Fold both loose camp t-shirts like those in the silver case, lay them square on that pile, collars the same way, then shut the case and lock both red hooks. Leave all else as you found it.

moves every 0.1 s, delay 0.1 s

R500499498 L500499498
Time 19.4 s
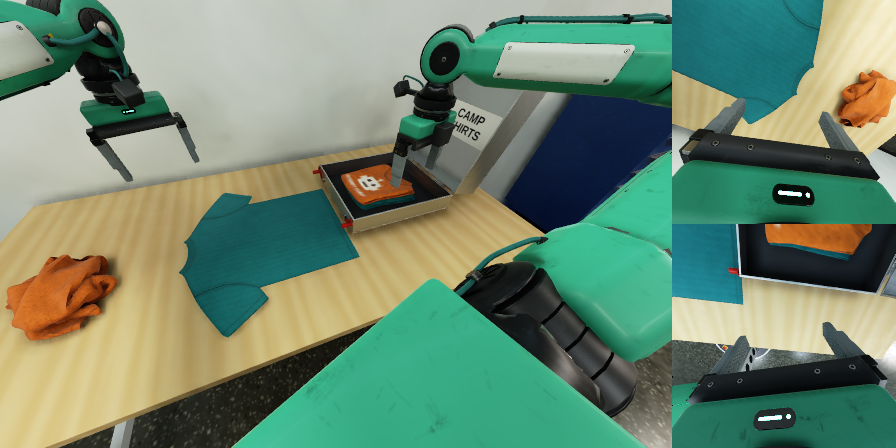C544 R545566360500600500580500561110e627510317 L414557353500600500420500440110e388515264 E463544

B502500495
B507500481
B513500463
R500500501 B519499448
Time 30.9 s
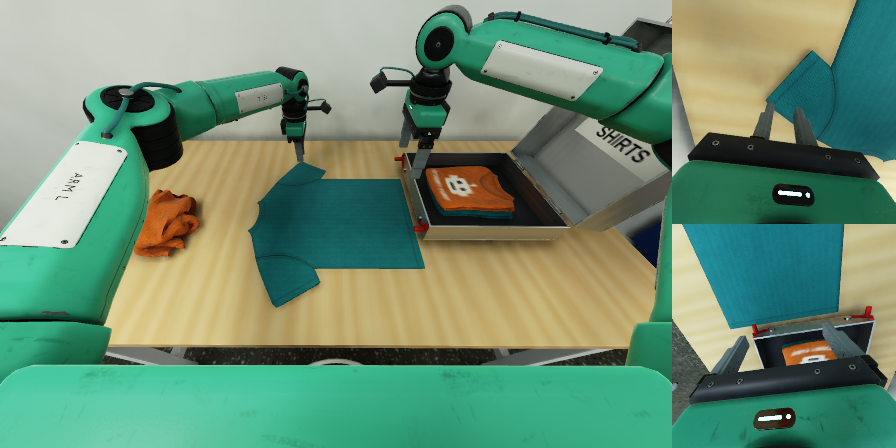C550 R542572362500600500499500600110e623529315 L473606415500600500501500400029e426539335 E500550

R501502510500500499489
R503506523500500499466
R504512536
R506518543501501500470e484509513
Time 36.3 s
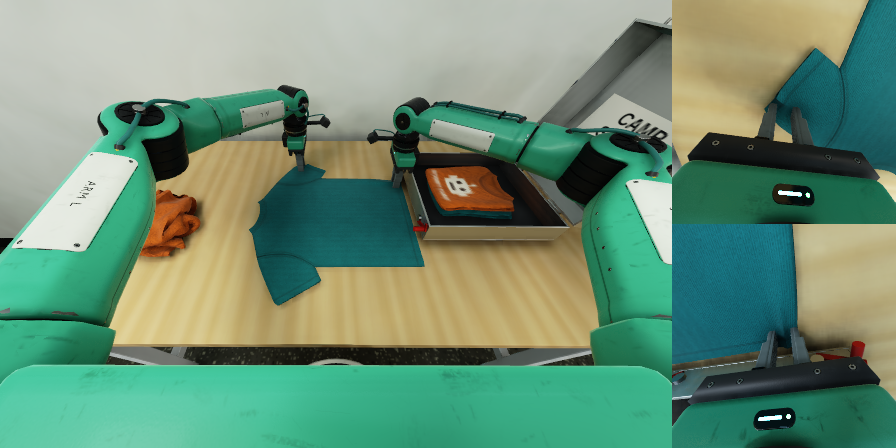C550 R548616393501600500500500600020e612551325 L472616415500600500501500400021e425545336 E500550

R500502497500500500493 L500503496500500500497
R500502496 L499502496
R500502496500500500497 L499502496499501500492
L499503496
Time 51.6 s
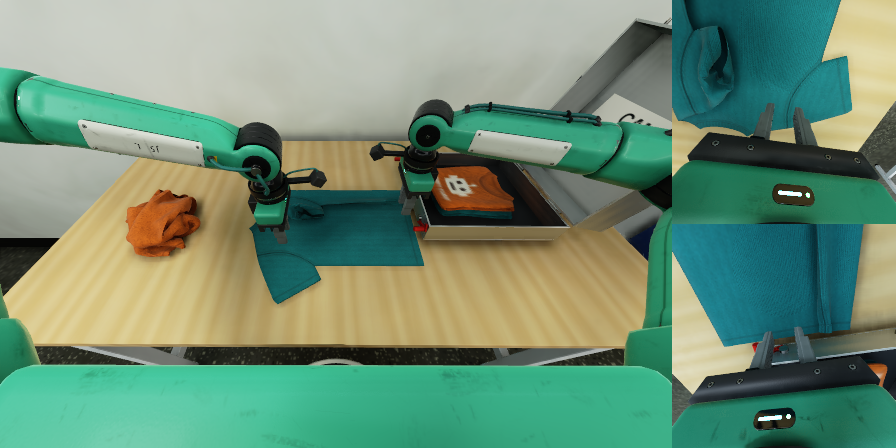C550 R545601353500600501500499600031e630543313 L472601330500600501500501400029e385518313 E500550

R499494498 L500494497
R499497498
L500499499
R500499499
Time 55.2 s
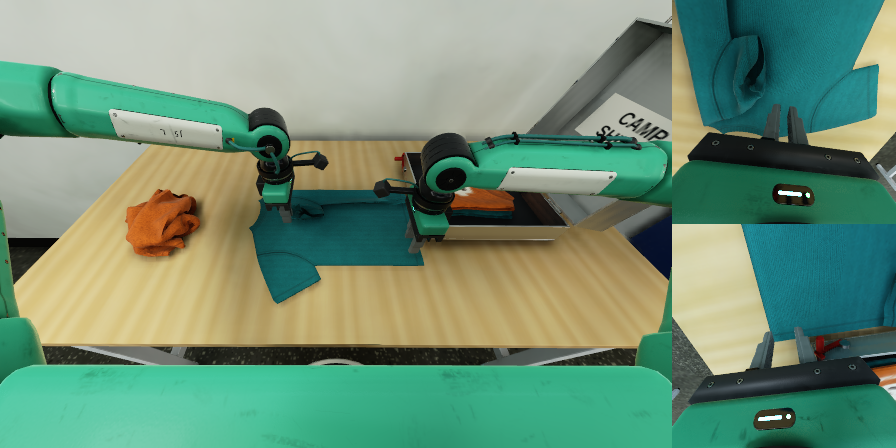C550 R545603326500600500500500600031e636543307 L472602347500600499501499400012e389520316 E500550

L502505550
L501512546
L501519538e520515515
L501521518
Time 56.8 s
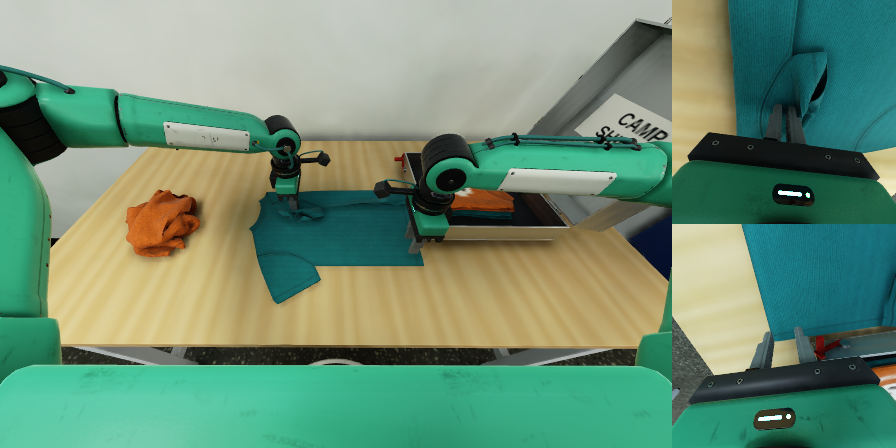C550 R545604325500600500500500600031e636543307 L473614362500600500501500400008e394528322 E500550

L497500469e493495494
L498500470
L498499472499500500509
L498496474
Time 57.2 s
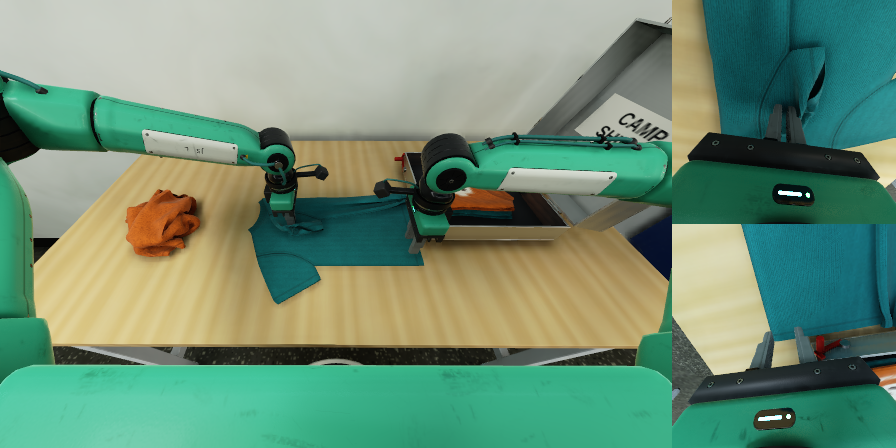C550 R545603325500600500500500600031e636543307 L472614350500600500501500400008e390526319 E500550

L498492476500500500515
L499485478
L500480481500500500504
L500481486
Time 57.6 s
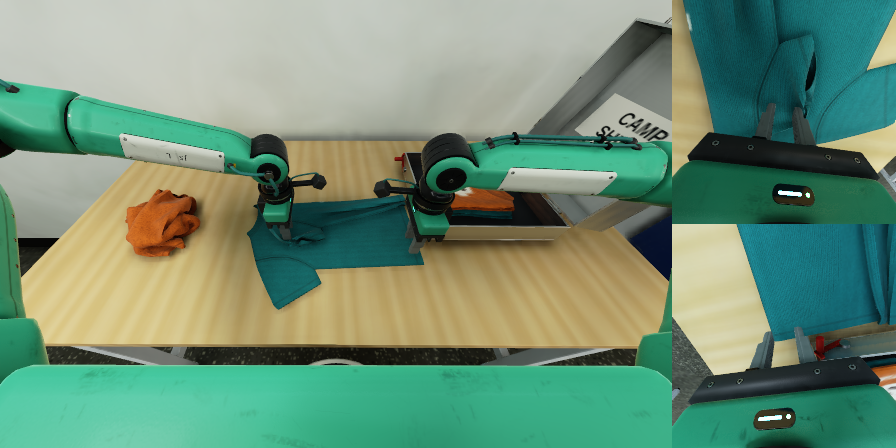C550 R545603325500600500500500600031e636543307 L471611340500600500501500400026e387523316 E500550

L500487491
L500493495
hold
L499499499
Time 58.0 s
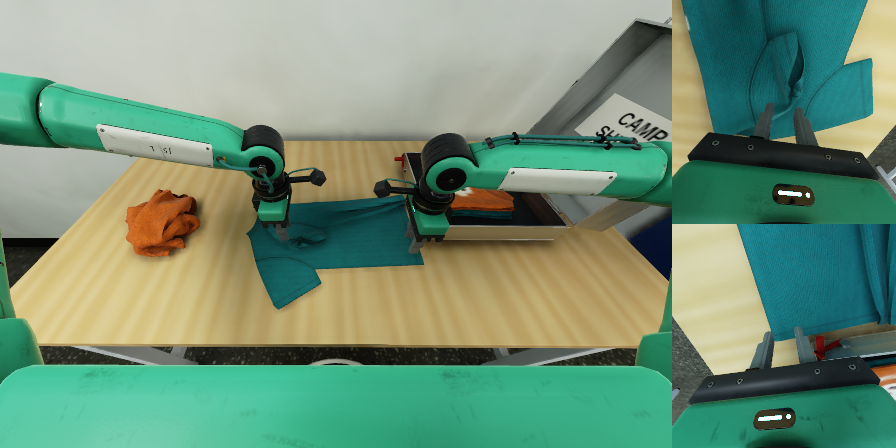C550 R545603326500600500500500600031e636543307 L471605336500600500501500400030e386520315 E500550

hold
hold
hold
R499496510 L500500499500501500503
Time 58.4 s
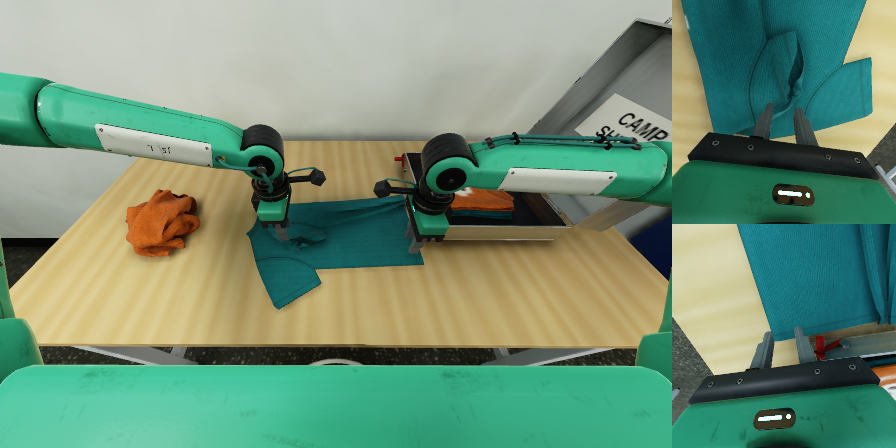C550 R545603326500600500500500600031e636543307 L471605335500600500501500400030e385520314 E500550

R498493523500500500503 L500500498500501500506e503498501
R498492536 L499500498
R498493543 L499501497
R499496546 L499501497
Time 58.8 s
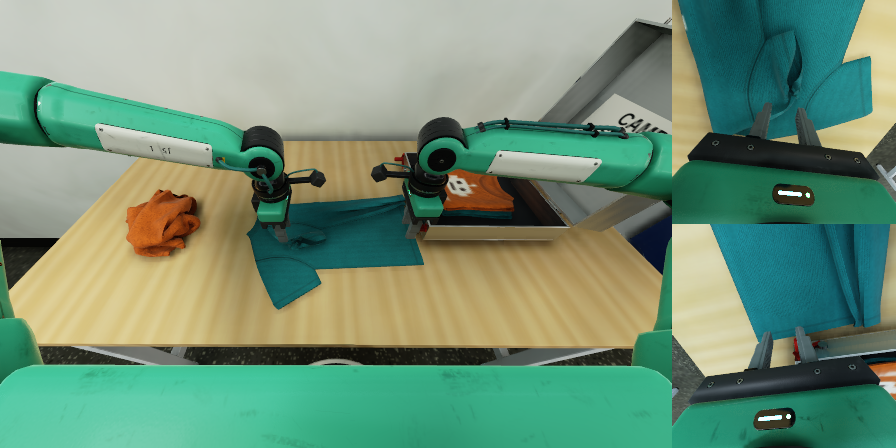C550 R544601337500600499500501600034e634543309 L471605335500600500500500400036e386520314 E500550

R500500546501500500500 L499501497
R502507546e486502512 L499502498
R503512544 L499503498500500500503
R504513537 L499502498
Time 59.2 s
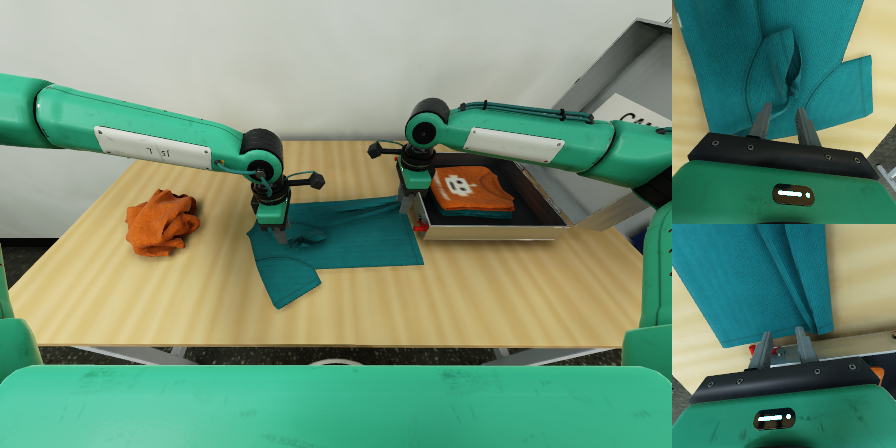C550 R544602357500600500499500600034e628543314 L471606334500600500500500400037e385520314 E500550

R503512527 L499501498
R502507514
L500500499
hold
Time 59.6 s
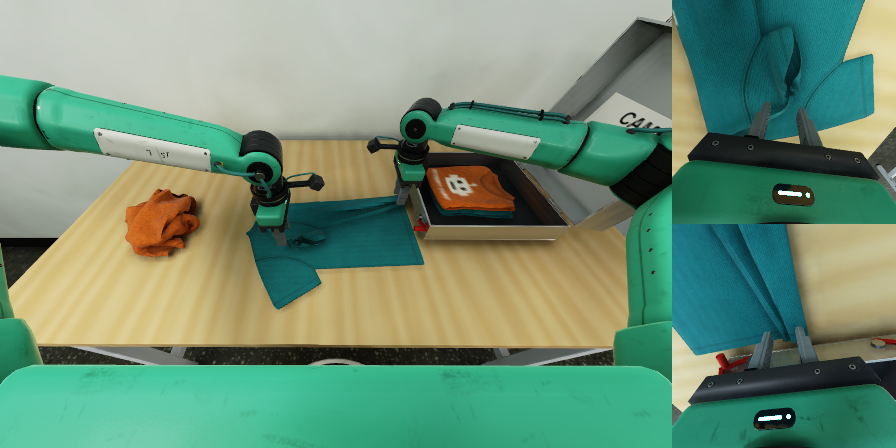C550 R545607367500600500499500600034e624546317 L470607334500600500500500400039e385520314 E500550

hold
R499504498 L500503499
R499508497 L500508498
R498512496 L500512497
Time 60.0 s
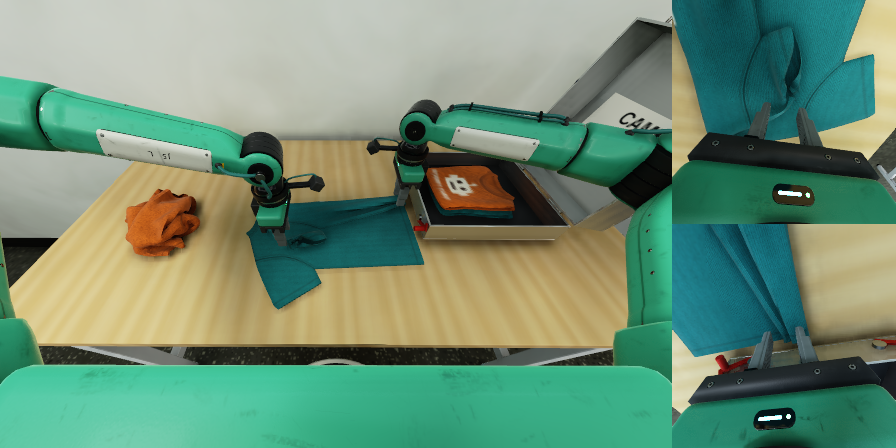C550 R545608367500600500500500600034e624546317 L471608334500600500500500400039e385521314 E500550

R497513496 L500513497
R497512495 L500512498500499500500
R498510496 L500510498
R499505497 L500505498
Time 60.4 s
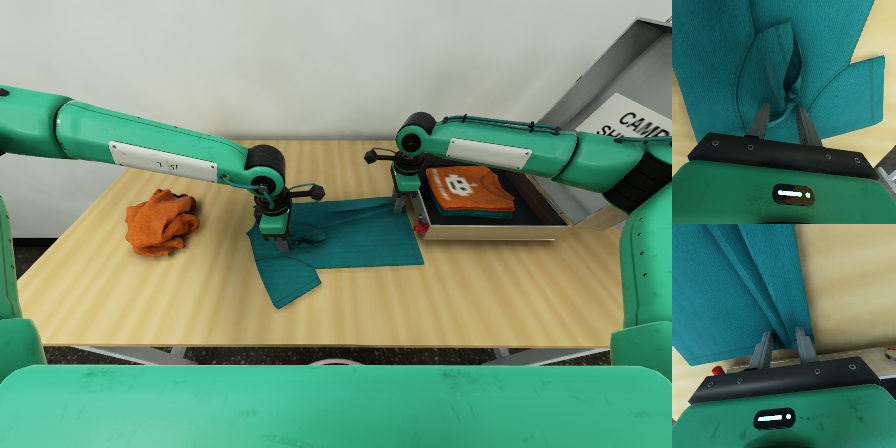C550 R544613365500600500499500600034e624549318 L471613333500600500501500400039e386524316 E500550

hold
hold
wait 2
R500500499500500500496 L500499499500500500493
hold
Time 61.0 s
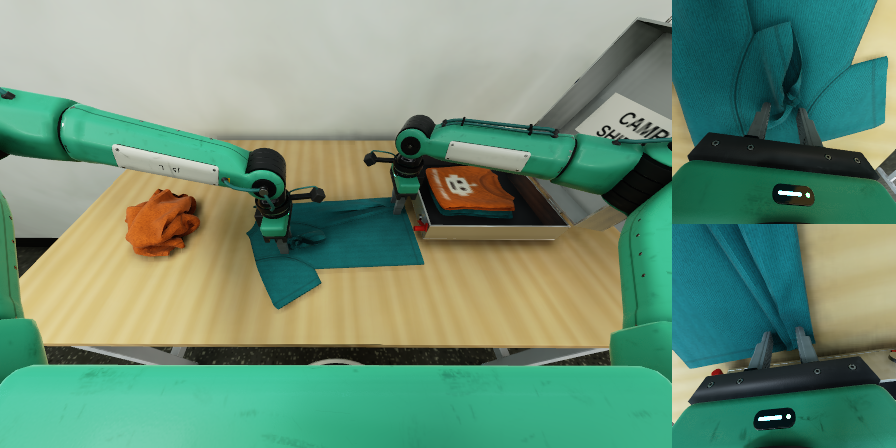C550 R544614365500600501499499600034e624549318 L471614333500600500501500400039e386524316 E500550

hold
hold
R500501499499500500494 L500500500500500500493
hold
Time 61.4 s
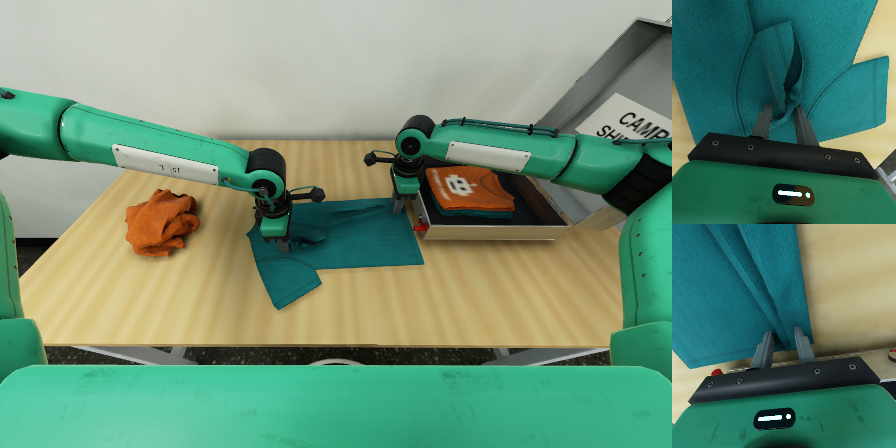C550 R544614365500600501499499600030e624549318 L471614333500600500501500400032e386524316 E500550

hold
L500499499
R500500499500500500490 L500499499500500500490
R500500499500500500490 L500499499500500500490
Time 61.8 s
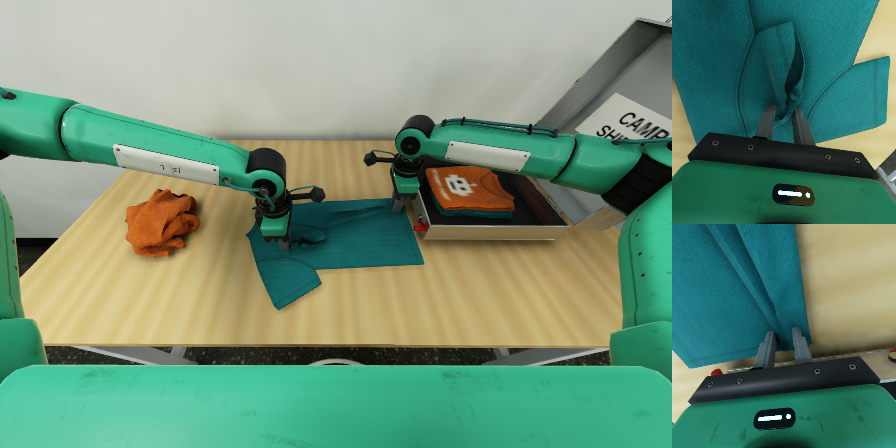C550 R544614365500600500499500600016e624549318 L471614333500600500501500400016e386525316 E500550

R500501498500501500504 L500499499500500500504
hold
R500500499499500500490 L500500499500500500490
R500500499499500500490 L500500499500500500490
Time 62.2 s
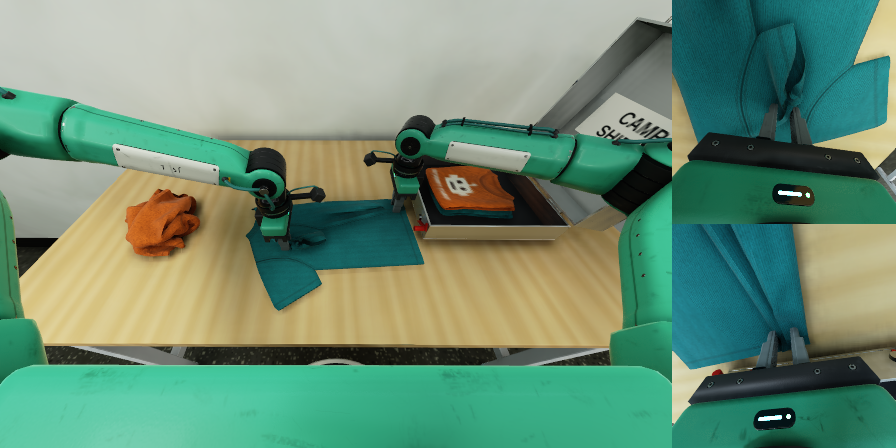C550 R544614365500600501500499600018e624549318 L471614333500600500501500400016e386524316 E500550

L500500499500500500504
R500501499500500500504 L500499499
R500501499500500500495 L500499499500500500494
R500500500500500500494 L500499500500500500494
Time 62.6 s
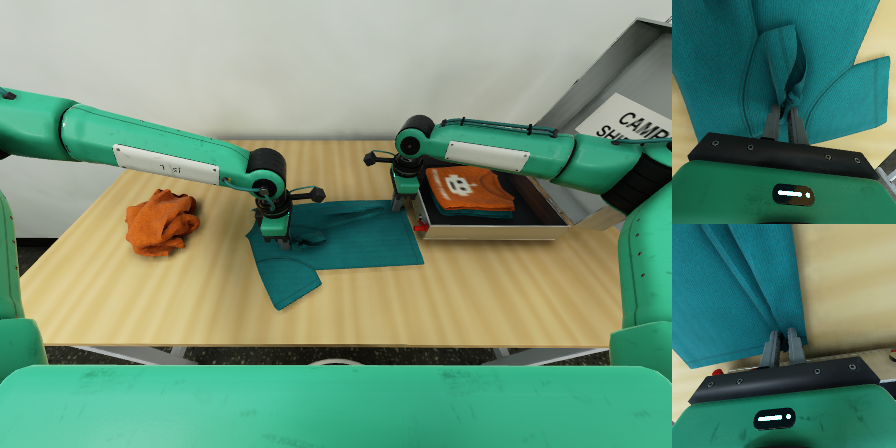C550 R544614365500600500500500600011e624550318 L471614333500600499501499400013e386525317 E500550

R500500499500500500495
L500500499500500500495
hold
hold
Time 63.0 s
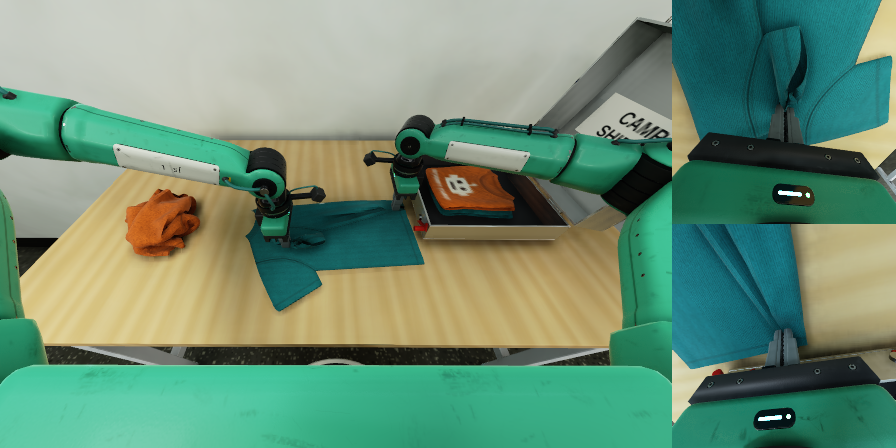C550 R544614365500600500500500600002e624549318 L471614333500600499501499400003e386525316 E500550

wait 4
R501499500 L500494501e501495500
R501497500 L500489503
R500495500 L500483507
R500493501 L499478510501500500500
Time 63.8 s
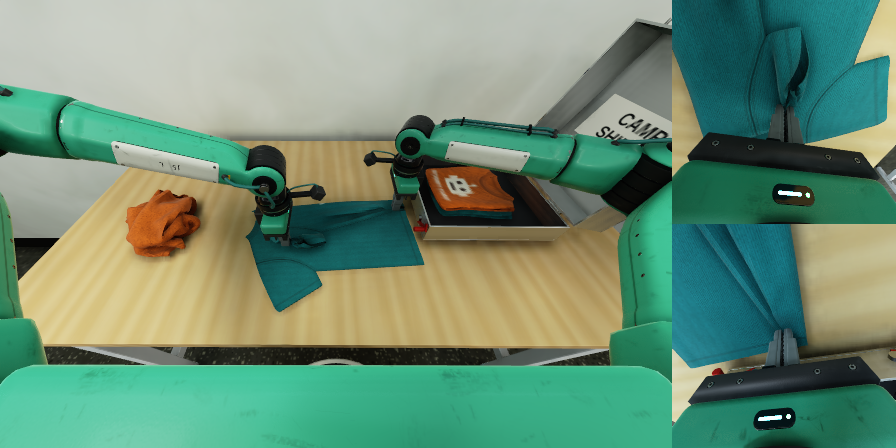C550 R544614365500600500500500600002e624550318 L471613334500600499501499400003e386523316 E500550

R500490502 L499473514
R500489503499500500500 L500472516
R500490504 L500473519
R500491505 L500476522e506492500
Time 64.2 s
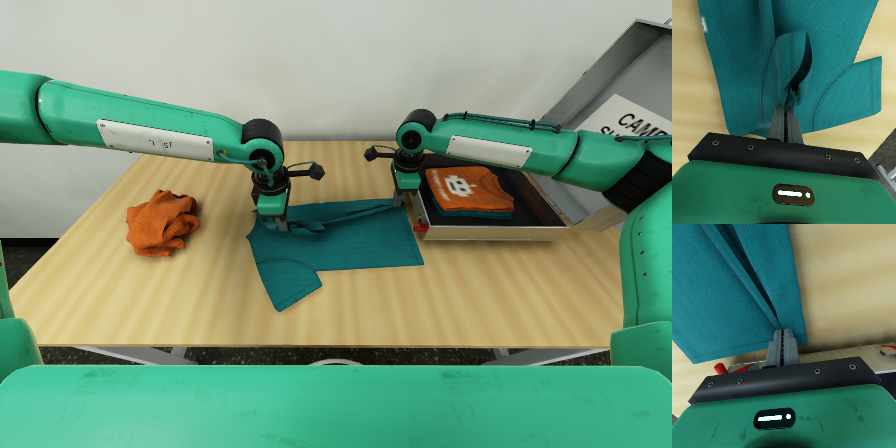C550 R544611366500600500500500600002e624548318 L471602340500600500501500400003e385520314 E500550

R501492506 L500478526e507493501
R501492508e495494503 L500480528e508496503
R500493511 L501482531e510498506
R500493513 L501483533e511498507
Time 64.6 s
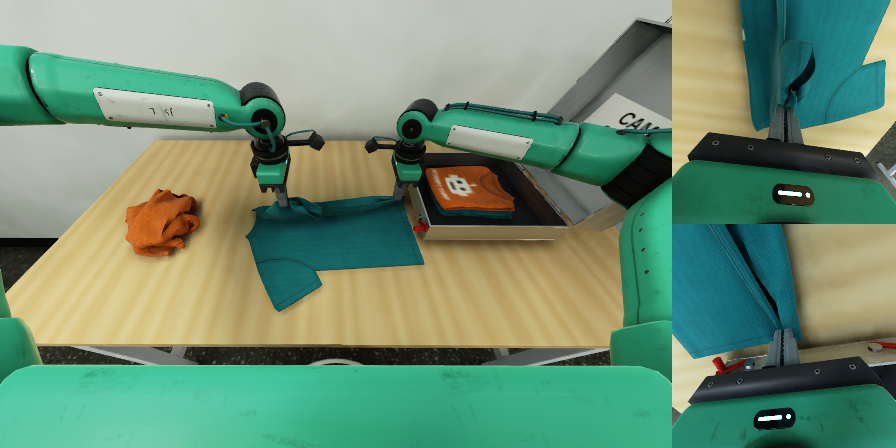C550 R544607369500600499500501600002e622546319 L471593351500600500501500400003e388516314 E500550

R500494513 L500484535
R501494514 L500486535
R501495514 L501490535
R501497513 L501493535
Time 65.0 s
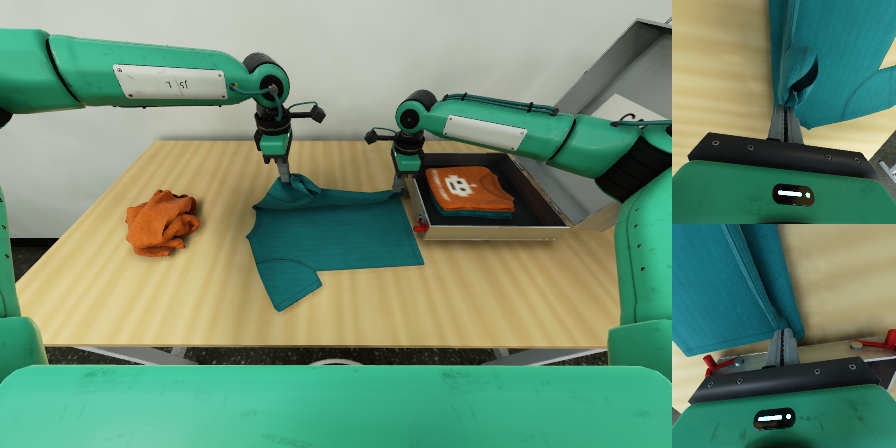C550 R544605375500600499500501600002e620545320 L471586366500600500501500400003e393516317 E500550

R500499512 L500497533
R501500512501500500500 L500501531
R501500511 L500506530e518508511
R500501511 L500509530
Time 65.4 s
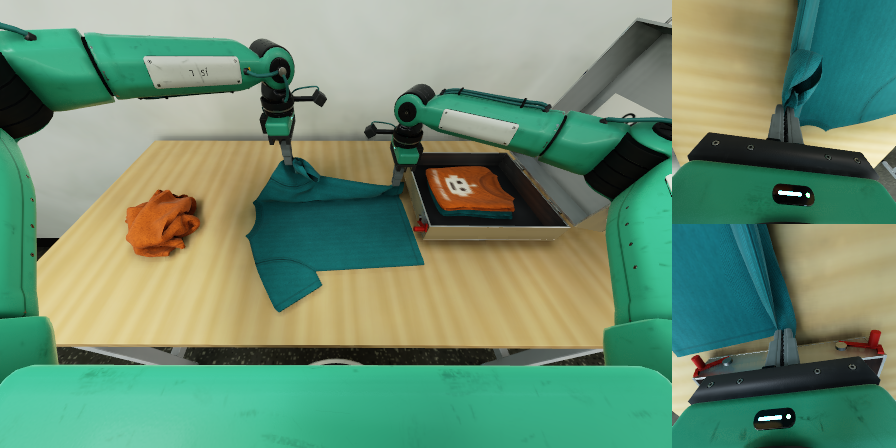C550 R545605381500600499500501600002e617545322 L471585380500600500501500400003e399519322 E500550

R500503511 L500514530
R500505511 L500518530
R501506510 L500522528
R501506510 L500523527
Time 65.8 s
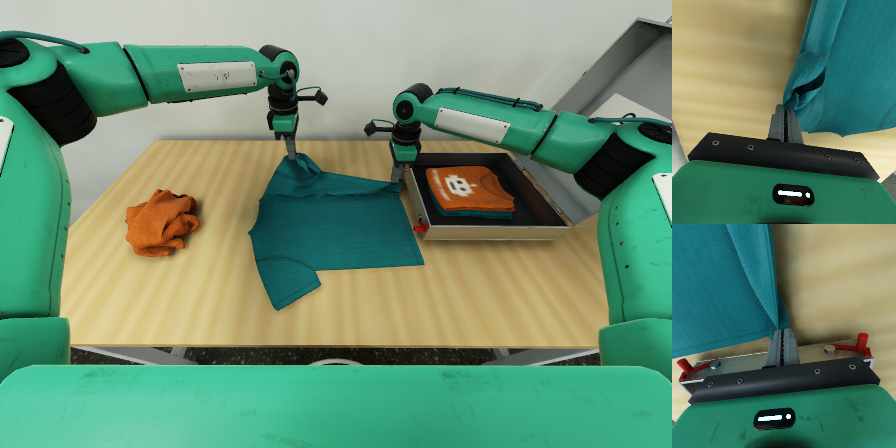C550 R545606386500600500500500600002e614546324 L471591394500600500501500400003e407524327 E500550

R500506508 L500523523
R500505507 L500520519
R500504505 L500516513
R500502503 L500511509
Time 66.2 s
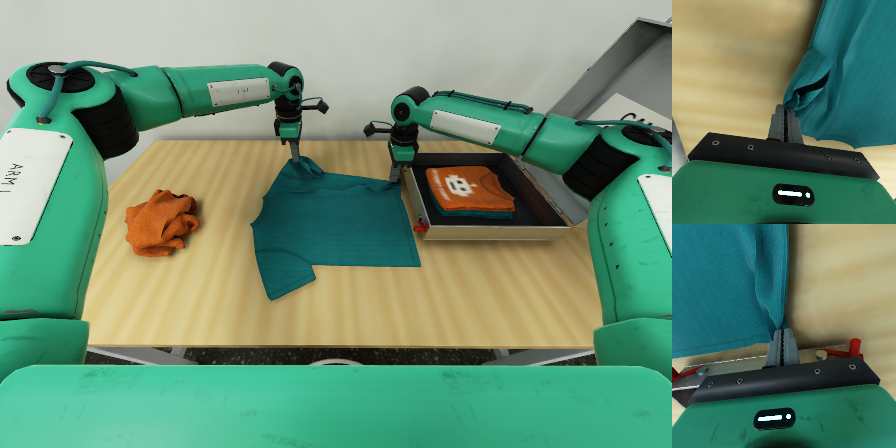C550 R545609390500600500500500600002e612548325 L471601404500600500501500400003e414532331 E500550

L499506504
hold
hold
hold
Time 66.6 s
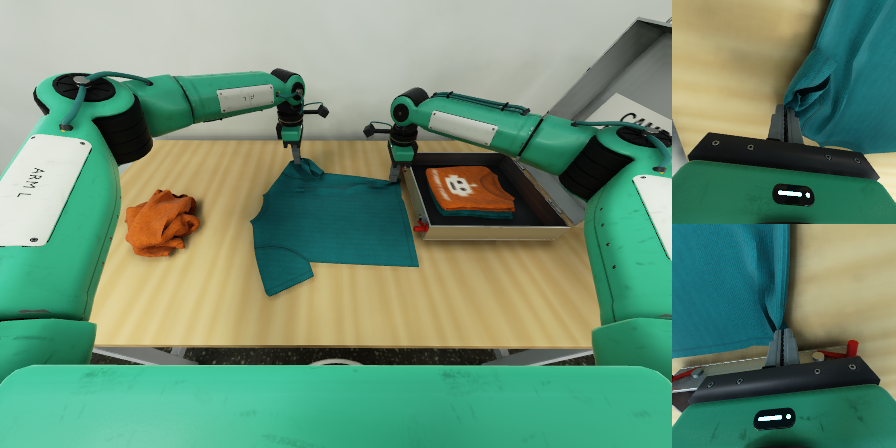C550 R545610391500600500500500600002e611549325 L471605407500600500501500400003e416534332 E500550

L500499499
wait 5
R499498497 L499495495
R499497495 L499490489
R499495492 L499485483500501499500
R499493490e503495498 L498483478
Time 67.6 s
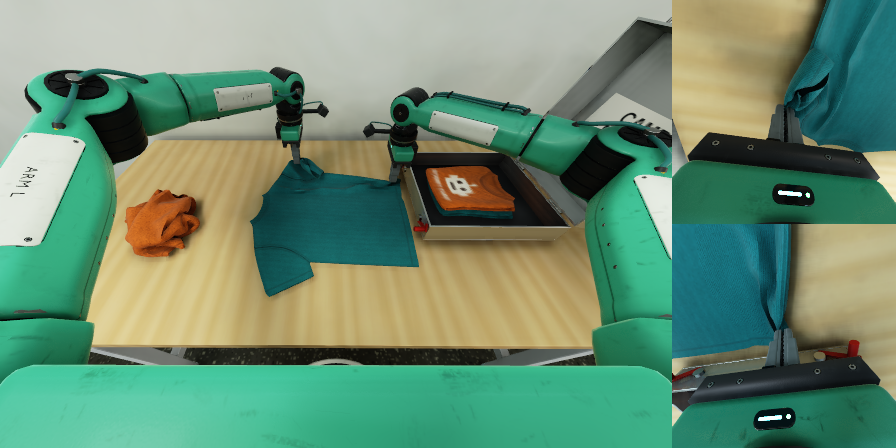C550 R545610390500600500500500600002e612548325 L471603405500600500501500400003e415533331 E500550

R499494489 L498484474
R498495488 L498486471
R499497487 L498491470e485489491
R499498488 L498495470
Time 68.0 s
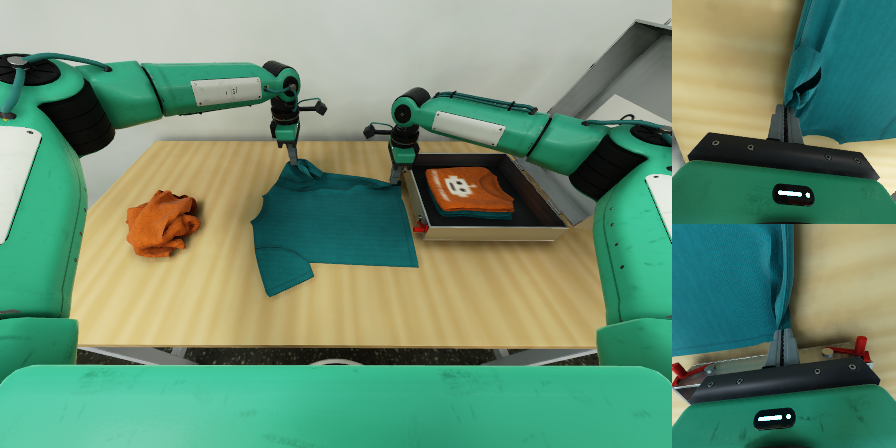C550 R544608386500600500500500600002e614547324 L471597395500600501500501400003e406528328 E500550

R499500488 L498501469
R499501488 L498506468
R499502489 L498510468
R499503489 L498513469
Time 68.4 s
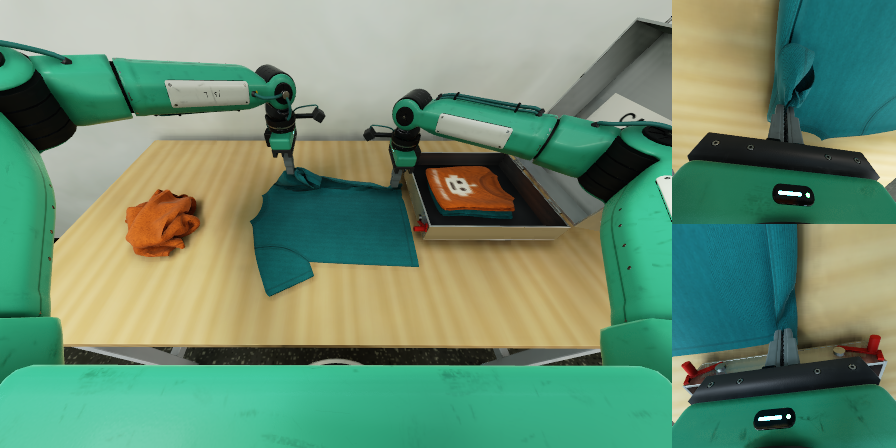C550 R544608381500600500500500600002e617547322 L470597382500600501500501400003e399524323 E500550

R499504489 L499516472
R500505490 L499518476
R500506491 L499520480e495505499
R500506492 L498520483
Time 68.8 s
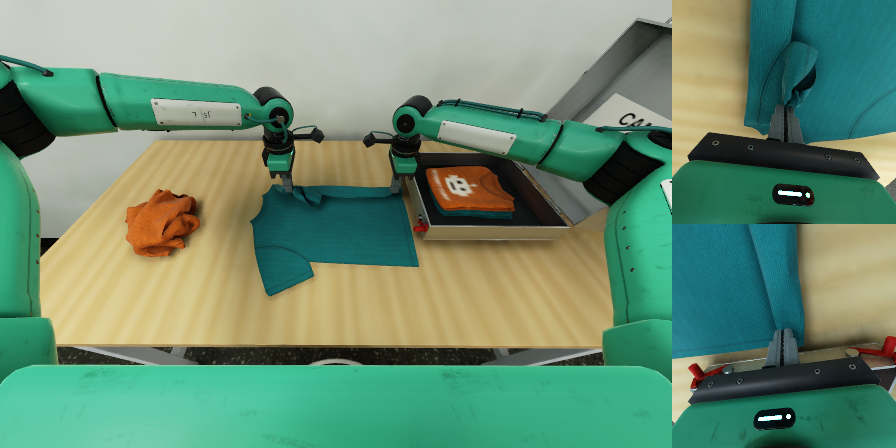C550 R544610377500600500500500600002e619548321 L469604370500600500500500400003e393525321 E500550

R499504494 L499517487
R499503496 L499513492
L500506496
R500500498
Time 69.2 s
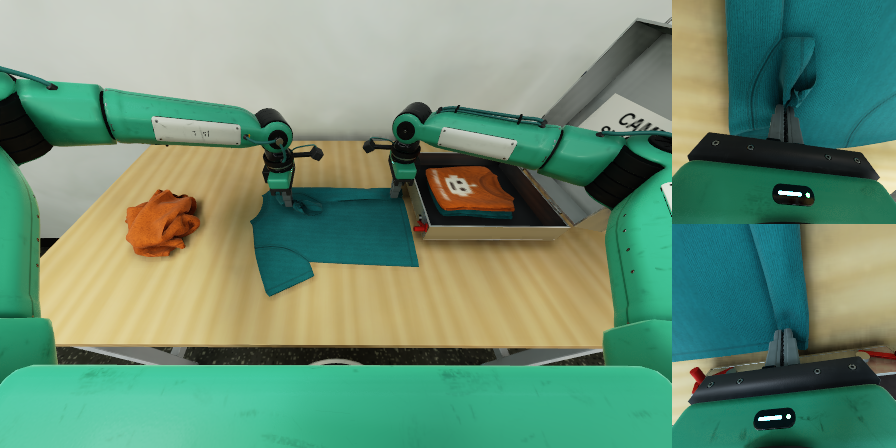C550 R544612375500600500500500600002e620549321 L469611365501600500500500400003e392527321 E500550

L500499499
hold
R500499498
R500500493e500498500
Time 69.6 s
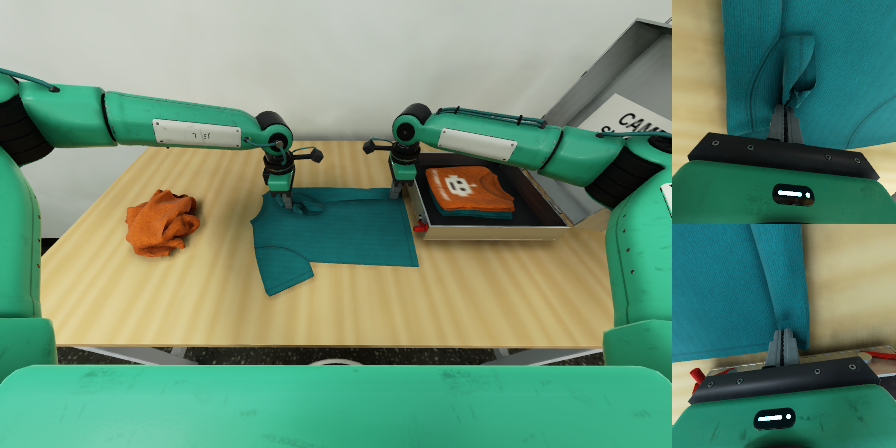C550 R544612375500600500500500600002e620549321 L469612365501600500500500400003e392528321 E500550

R500500488e503498498
R499500485500499500500e503499498
R499500486
R500499491
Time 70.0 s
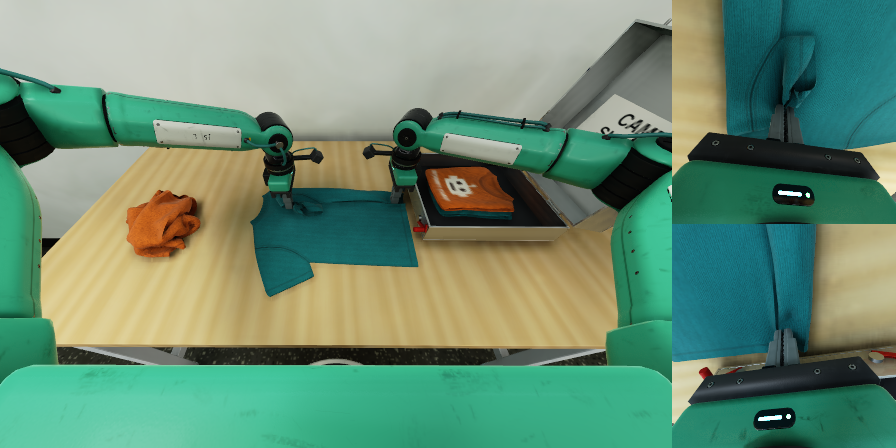C550 R544613370500600500499500600002e621549320 L469613365501600500500500400003e392528321 E500550

R500499496
hold
hold
hold
R500499499500500500516 L500499499500500500515
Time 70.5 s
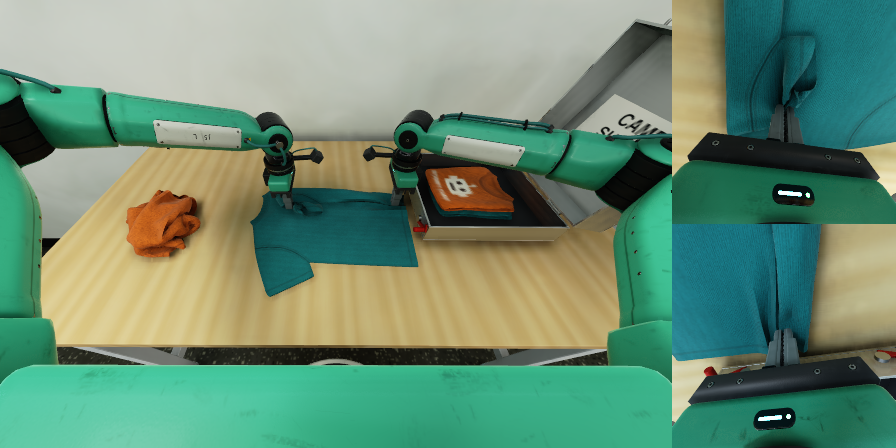C550 R544613369500600500499500600002e622549319 L469613365501600500500500400003e392528321 E500550

hold
hold
hold
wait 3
R499491499500500500503 L500491499500500500503
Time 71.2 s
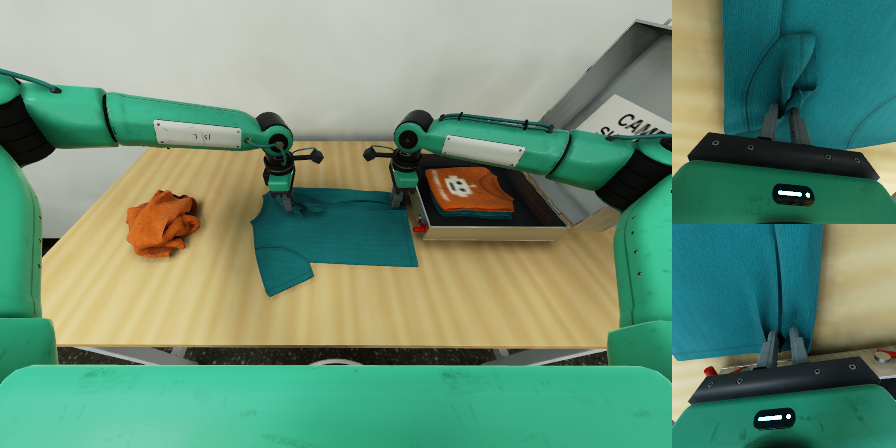C550 R544613369500600500499500600018e622549319 L469613365501600500500500400018e392528321 E500550

R499483498501500500507 L500483497500499501507
R499474493 L499475492
R500471487500501500505 L499471485500500500505
R500473478 L499472475500500500500
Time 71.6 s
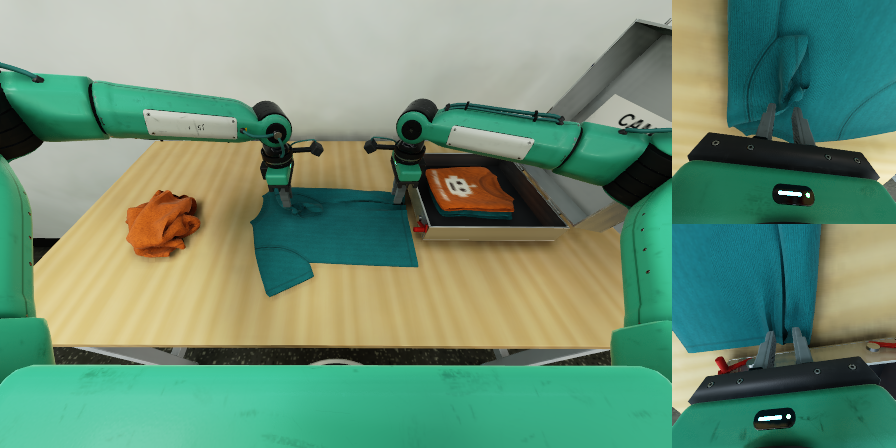C550 R543606367500600500499500600030e623546318 L469605363500600500501500400030e391525319 E500550

R500479470e510489491 L498479465
R500489467 L498488460e489489487
R500496468 L498496460e490492489
R500499469 L498500460e490495491
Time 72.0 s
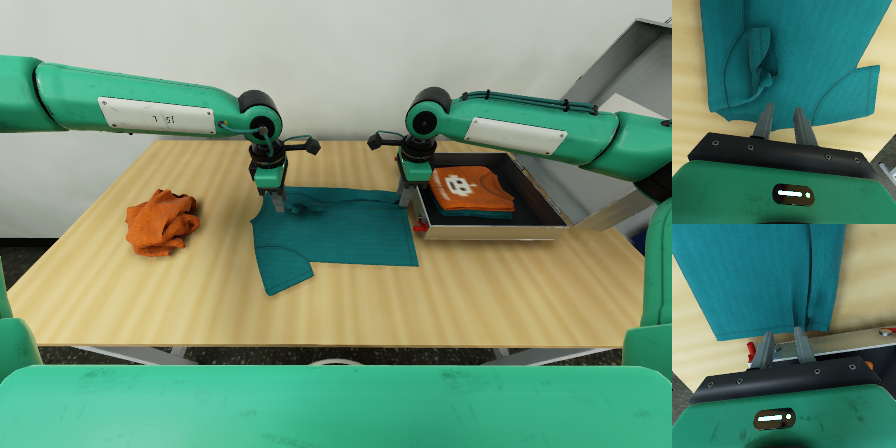C550 R544598355500600501500499600030e627541315 L468597349500600500501500400030e386519314 E500550

R500500469 L498501459e489496491
R499501467 L498501457
R499502467 L498502456
R500502468 L498503457
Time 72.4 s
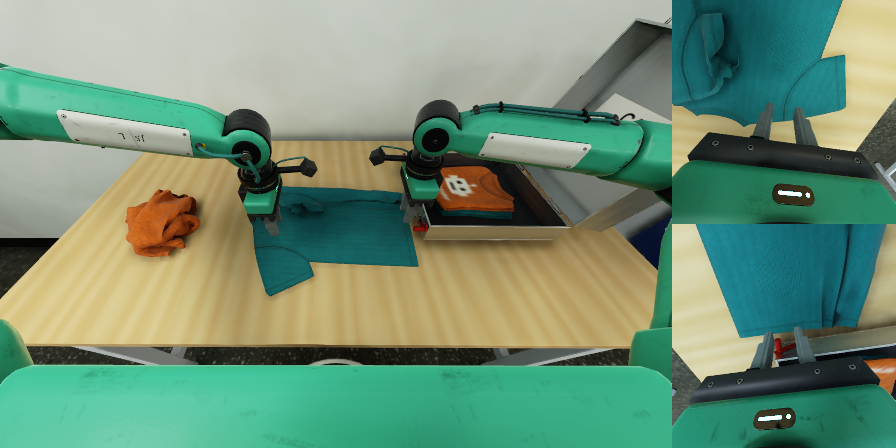C550 R544598342500600501500499600030e631541311 L467598331500600500501500400030e382516310 E500550

R500502471 L498503459
R500502477 L499503467e498498497
R499502483 L499502477e500496498
R499501491 L499501488
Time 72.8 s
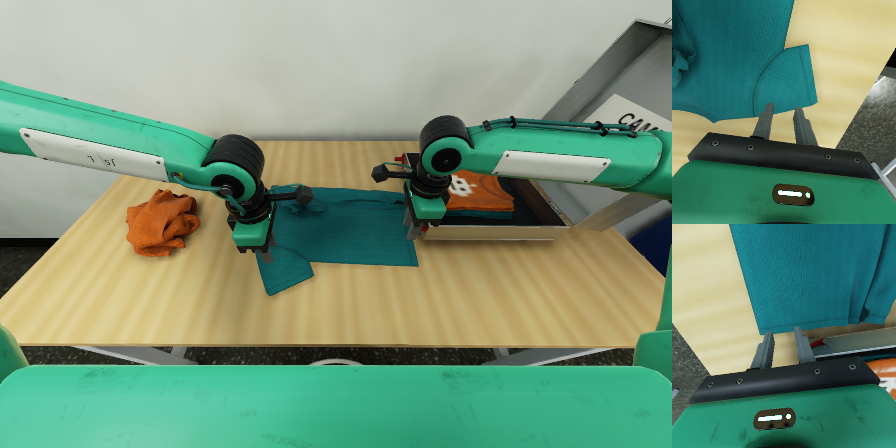C550 R544600331500600501500499600030e634542309 L467599316500600500501500400030e379516307 E500550

R500500496
L500500498
hold
L500500498
